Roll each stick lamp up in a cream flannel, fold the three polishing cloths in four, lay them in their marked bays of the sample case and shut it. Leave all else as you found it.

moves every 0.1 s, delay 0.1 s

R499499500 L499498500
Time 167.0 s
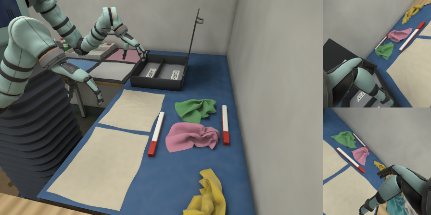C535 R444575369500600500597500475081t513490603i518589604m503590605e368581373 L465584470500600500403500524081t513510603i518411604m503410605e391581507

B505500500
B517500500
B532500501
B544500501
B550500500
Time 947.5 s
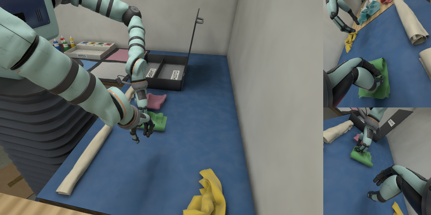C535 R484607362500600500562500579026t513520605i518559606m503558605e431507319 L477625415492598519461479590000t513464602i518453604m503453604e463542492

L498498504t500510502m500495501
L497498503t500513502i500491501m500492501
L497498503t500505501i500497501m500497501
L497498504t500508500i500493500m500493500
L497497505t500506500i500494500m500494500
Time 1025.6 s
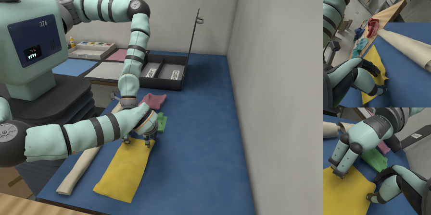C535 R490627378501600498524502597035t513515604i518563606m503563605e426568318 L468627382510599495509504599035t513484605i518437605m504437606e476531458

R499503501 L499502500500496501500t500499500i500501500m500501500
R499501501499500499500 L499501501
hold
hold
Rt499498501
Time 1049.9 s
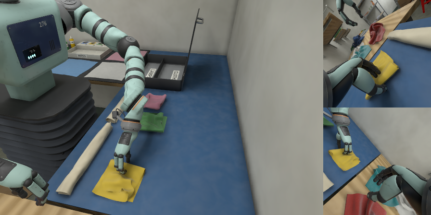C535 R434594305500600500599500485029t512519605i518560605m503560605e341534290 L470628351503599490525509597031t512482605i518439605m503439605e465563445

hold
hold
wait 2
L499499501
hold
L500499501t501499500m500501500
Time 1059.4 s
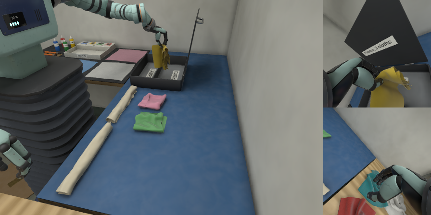C535 R434572306500600500599500485029t512519605i518560605m503560605e342507289 L500578502510599507422513438000t513465603i517453604m503452604e427541540

L511504536503485499500e502498500
L511505536503484499500e503499499
L512506536503484498500
L512506535503485498500
L511506534503486498500
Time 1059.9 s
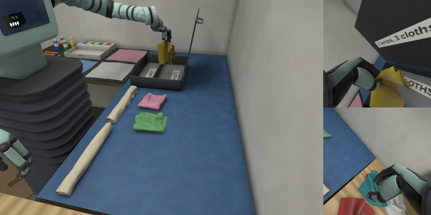C535 R434572306500600500599500485029t512519605i518560605m503560605e342507289 L507581522509598514444517419000t513465603i517453604m503452604e427540539

L511506533503486498500
L511506530503487498500
L510506528503488498500
L509505526503489499500
L508504523502490499500
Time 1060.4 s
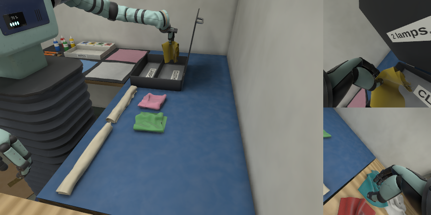C535 R434572306500600500599500485029t512519605i518560605m503560605e342507289 L513586540507597521468523408000t512465603i517453604m503452604e432543536

L507503520502492499500
L505502515502493499500
L503500508
hold
hold
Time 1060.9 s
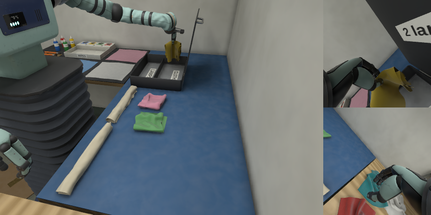C535 R434572306500600500599500485029t512519605i518560605m503560605e342507289 L517588550505597525482525405000t512465603i517453604m503452604e437544532

hold
hold
hold
hold
L499499499
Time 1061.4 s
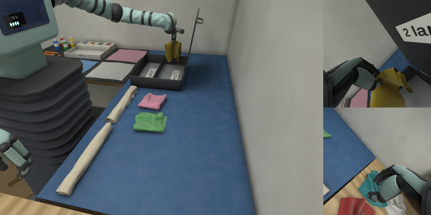C535 R434572306500600500599500485029t512519605i518560605m503560605e342507289 L517588550505597525481526405000t512465603i517453604m503452604e437544532

hold
hold
hold
L500502504501500499500
L501506508502500499500
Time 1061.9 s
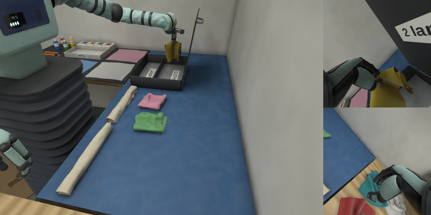C535 R434572306500600500599500485029t512519605i518560605m503560605e342507289 L517588550505597525481526405000t512465603i517453604m503452604e437544532

L501509511503500500500
L502510512503500499500
L502510512503500499500
L501510512504500499500
L500510509503500499500
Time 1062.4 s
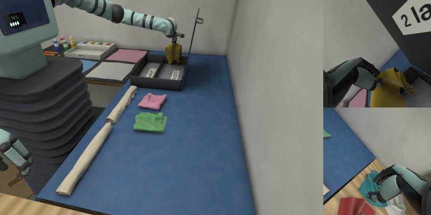C535 R434572306500600500599500485029t512519605i518560605m503560605e342507289 L518594556506595530482530407000t512465603i517453604m503452604e438545530

L500510505502500499500
L499508500502500499500
L498507495502500499500
L497506491502500500500e501503497
L497506488502500500500
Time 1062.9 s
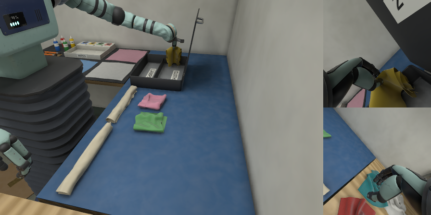C535 R434572306500600500599500485029t512519605i518560605m503560605e342507289 L518600557507594534482535408000t512465603i517453604m503452604e439547528

L496506485
L496506484
L496506485501500500500
L496507485
L496509485
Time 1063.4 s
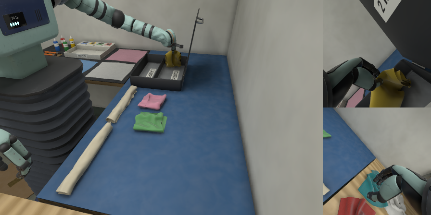C535 R434572306500600500599500485029t512519605i518560605m503560605e342507289 L517604550507593537482537409000t512465603i517453604m503452604e438551525

L496510486
L496511486
L497511486
L497511486
L496511487
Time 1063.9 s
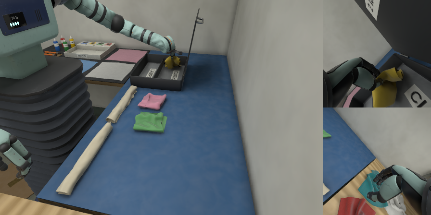C535 R434572306500600500599500485029t512519605i518560605m503560605e342507289 L515610541507593537482538409000t512465603i517453604m503452604e438555521

L497509490
L498507492
L498503495
hold
hold
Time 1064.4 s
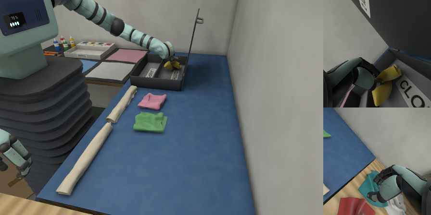C535 R434572306500600500599500485029t512519605i518560605m503560605e342507289 L514615536507593537482538409000t512465603i517453604m503452604e439559518

hold
L499502497499500500500
L498506494e502501498
L498508491499500500500e502502496
L498509490498500500500e501504494
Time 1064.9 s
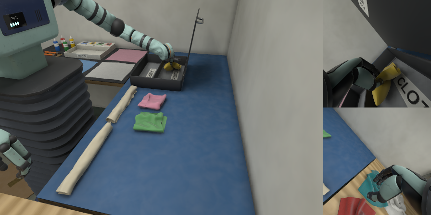C535 R434572306500600500599500485029t512519605i518560605m503560605e342508289 L514617534507593536482537409000t512465603i517453604m503452604e439559517

L497509490498500500500e501504493
L497509491498500500500
L498509492497500500500
L498509493497500500500
L498507495498500500500
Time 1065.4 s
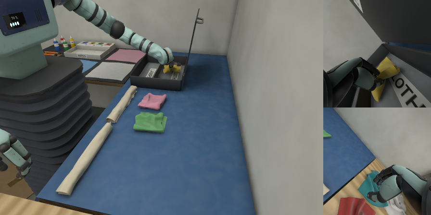C535 R434572306500600500599500485029t512519605i518560605m503560605e342507289 L513623529507594532482533407000t512465603i517453604m503452604e439561514

L499506496498500501500
L499503498
hold
hold
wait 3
L499499501
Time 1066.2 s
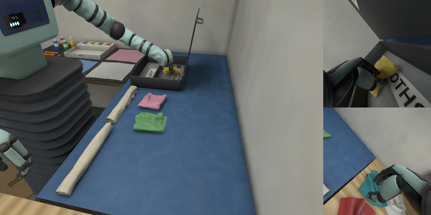C535 R434572306500600500599500485029t512519605i518560605m503560605e342507289 L513625527506595530482531407000t512465603i517453604m503452604e440562512

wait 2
Lt501493498
L499498499499500500500t501494498i500504499m501502500
L499498498498500500500t501497499i500502499m500500501
L498499499498500500500t501504501i500498501m500497501
L498498499498500500500t500512502i500492501m500492501
L499498498497500500500t500509502i500495501m500496501
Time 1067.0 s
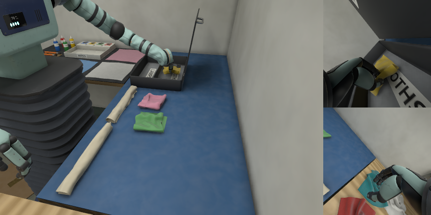C535 R434572306500600500599500485029t512519605i518560605m503560605e342507289 L512625527506596528482528406003t513466603i517452604m503451605e439562513

L499498498497500501500t500512501i500491501m500493501
L499497498497500501500t500504500i500498500m500499500
L499495498497500500500t500507500i500494500m500494500
L499492499498501500500t500501500i500499500m500499500
L498488499497501501500t500504500i500496500m500496500
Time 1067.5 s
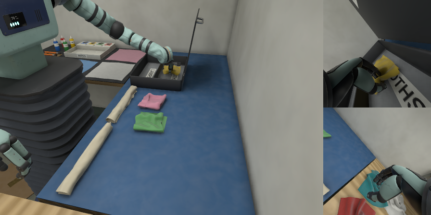C535 R434572306500600500599500485029t512519605i518560605m503560605e342507289 L512624525505597522481523405023t513479605i517443605m503443605e439562514

L498484499497501501500t500501500i500498500
L498482499497501501500t500503500i500497500m500497500
L498480499497501501500
L498477499496501501500e497493511
L497474499496502501500e496491513
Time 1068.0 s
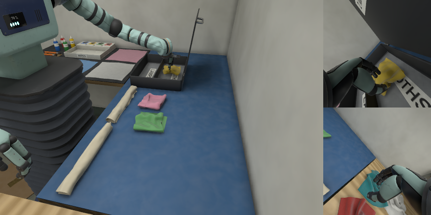C535 R434572306500600500599500485029t512519605i518560605m503560605e342507289 L512615524504599517479517404030t513482605i517439605m503440605e436560519

L496471500496503501500e495491514
L496469500496503501500
L496472500496503501500
L497477500497503501500
L498487500
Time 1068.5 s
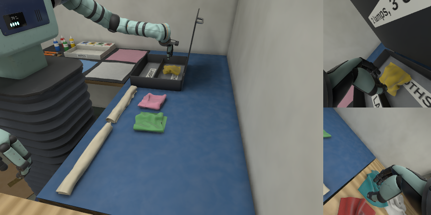C535 R434572306500600500599500485029t512519605i518560605m503560605e342507289 L510600523503600509473510404030t513482605i517439605m503439605e433555526

hold
hold
hold
L499505501498499500500
L500512502497498501500
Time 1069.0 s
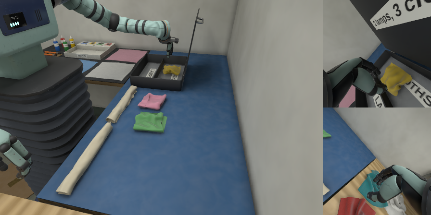C535 R434572306500600500599500485029t512519605i518560605m503560605e342507289 L510599523503600508472508404030t513482605i517439605m503439605e433555527

L500516503496498501500
L500518502495498501500
L500520502494497501500
L501521503494497501500
L501521503495497501500
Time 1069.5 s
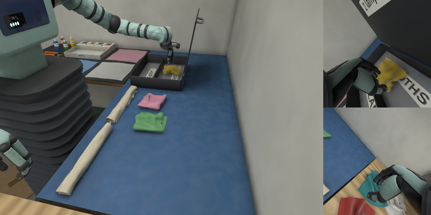C535 R434572306500600500599500485029t512519605i518560605m503560605e342507289 L511609524500600499477499403030t513482605i517439605m503439605e434557525

L500520502495497501500
L500516501496498501500
L500513501
L500511500498500500500
L499509499
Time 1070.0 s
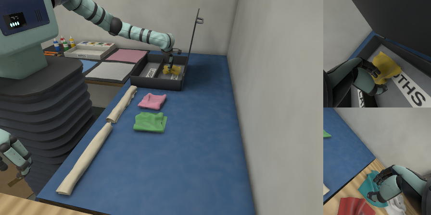C535 R434572306500600500599500485029t512519605i518560605m503560605e342507289 L511620524498600492481491402030t513482605i517439605m503439605e435559521

L499507498
L499506497
L498505497499500500500
L498505497
L499504497
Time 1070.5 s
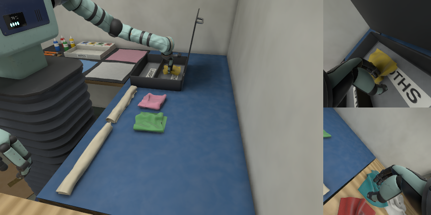C535 R434572306500600500599500485029t512519605i518560605m503560605e342507289 L511624523498599490481490402030t513482605i517439605m503439605e436560519

L499502498
hold
L499500500
hold
hold
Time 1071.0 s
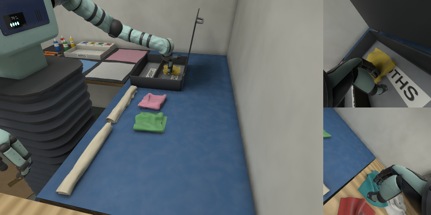C535 R434572306500600500599500485029t512519605i518560605m503560605e342507289 L511626522498599490481490402030t513482605i517439605m503439605e436561519

L499494500e501496503
L499490499501500500500m500501500
L499487499502501500500
L498485499502501499500
L498483498502501499500m500499500
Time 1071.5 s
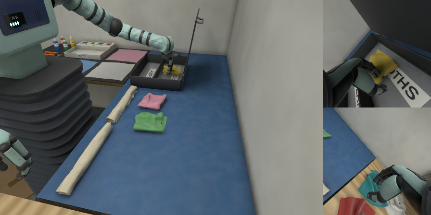C535 R434572306500600500599500485029t512519605i518560605m503560605e342507289 L511621522498600492480492402030t513482605i517439605m503440605e436559520

L498481498503501500500m500499500
L497477497503502499500
L496474495504503499500
L495470494505504499500
L494468494505505499500e496494509
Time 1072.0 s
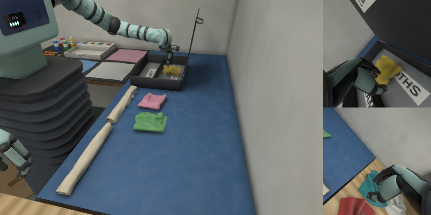C535 R434572306500600500599500485029t512519605i518560605m503560605e342507289 L509609520500600499476499403030t513482605i517439605m503439605e434558523

L494471494504505499500e497494509
L495477495503504499500
L497486498502502500500
hold
L499499500
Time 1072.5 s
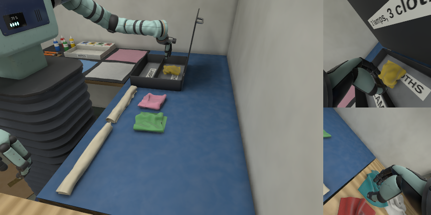C535 R434572306500600500599500485029t512519605i518560605m503560605e342507289 L507598518502600505469505405030t513482605i517439605m503439605e432556527

hold
hold
hold
L496496492
L493494483
L491492477
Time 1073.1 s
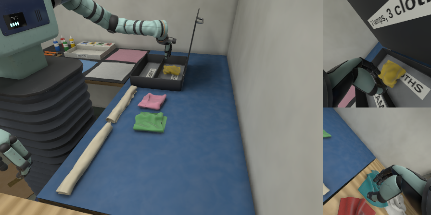C535 R434572306500600500599500485029t512519605i518560605m503560605e342507289 L507598516502600505469505405030t513482605i517439605m503439605e432557526

L489492473
L488492471500499500500
L489492469
L490493467500500500500e492538447
L490495468e486544430
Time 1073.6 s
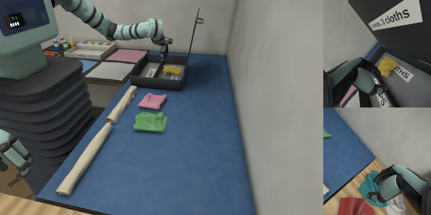C535 R434572306500600500599500485029t512519605i518560605m503560605e342507289 L501594501502600504470505405030t513482605i517439605m503439605e432566516

L488499468501499500500e487531436
L488501465e490519448
L489502463e491512456
L489504462500500499500e490508460
L489505460e488506462
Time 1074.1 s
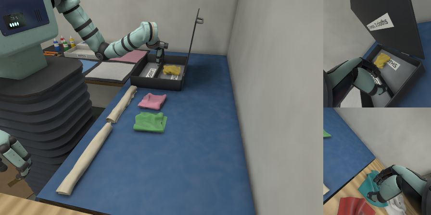C535 R434572305500600500599500485029t512519605i518560605m503560605e342507289 L496594481502600505470505405031t513482605i517439605m503439605e426581485

L488506460500500498500e487504463
L489508460e487502467
L489508462500500498500e491500475
L490509465e495499485
L491510468500500499500e498499489
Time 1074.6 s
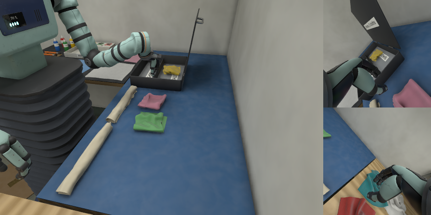C535 R434572305500600500599500485029t512519605i518560605m503560605e342507289 L491598459506600505471506405031t513482605i517439605m503439605e419583466

L492510473500500499500e500499491
L493510477e501499494
L495512481e502498497
L496516484500500500500e503498500
L496520486500499500500e505499503
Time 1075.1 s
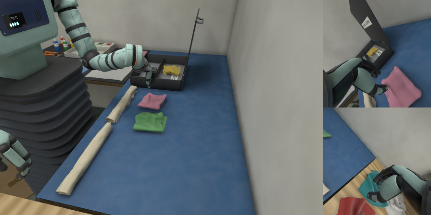C535 R434572305500600500599500485029t512519605i518560605m503560605e342507289 L487604444507600506471508405031t513482605i517439605m503439605e419582462

L496523488e505499502
L497524490e503499500
L497523491500500499500
L497519492500499499500
L498514494
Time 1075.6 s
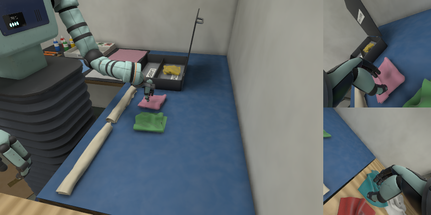C535 R434572305500600500599500485029t512519605i518560605m503560605e342507289 L485618436508599507472509404031t513482605i517439605m503439605e422582462

L499507497
hold
hold
L499501501
L499504501
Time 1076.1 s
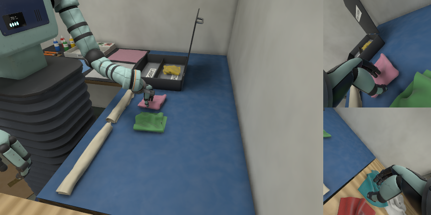C535 R434572305500600500599500485029t512519605i518560605m503560605e342507289 L485622435508599507473509404031t513482605i517439605m503439605e423581462

L499506502
L499507502
L499507502
L499507502e499500498
L499506501e498500497
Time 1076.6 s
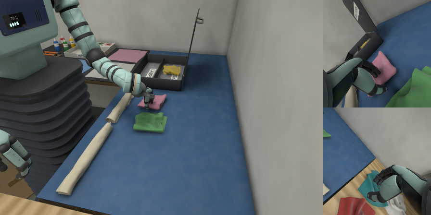C535 R434572305500600500599500485029t512519605i518560605m503560605e342507289 L485626435508599507473509404031t513482605i517439605m503439605e423581463

L499504501e499500498
L500502501e499500499
hold
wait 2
L499499501
L499500501
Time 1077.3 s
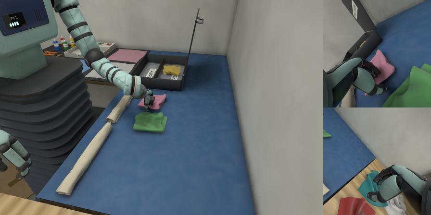C535 R434572305500600500599500485029t512519605i518560605m503560605e342507289 L485628435508599507473509404030t513482605i517439605m503439605e423581462

hold
L500500501t500499500i500501500m500501500
L500500502t500496500i500502500
Lt500499500i500501500
Lt500498500i500501500
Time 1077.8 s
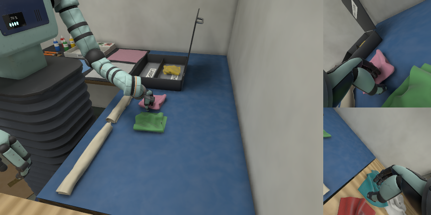C535 R434572305500600500599500485029t512519605i518560605m503560605e342507289 L485629435508599507473509404028t513480605i517440605m503440605e423581462

L499500502t500494499i500504499m500503499
L500500503t500497500i500504500m500503500
L500500503500500501500i500502500m500501500
Lt500494499i500503500m500502500
L500499502t501490497i500506498m500503499
L500499503t501489497i500507498m500504499
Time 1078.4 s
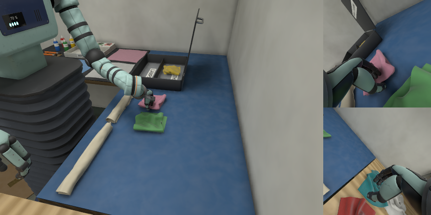C535 R434572305500600500599500485029t512519605i518560605m503560605e342507289 L485629436507600507473509404022t513477604i517444605m503443605e423581463

Lt501490497i500507498m500504499
L499500502
L499500503m500503500
Lt500496499i500502500
Lt500495499m500503500
